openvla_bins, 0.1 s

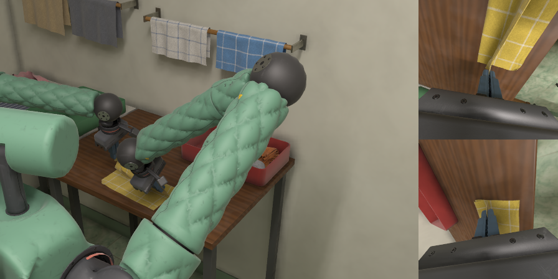R -153 148 1487, 28 53 80, -48 80 -36, 2. L -317 49 1608, -4 71 70, -56 57 -60, 2. Camera 903, 2 -88 -48

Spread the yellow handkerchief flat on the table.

127 131 127 131 129 126 7 125 134 126 130 130 126 7
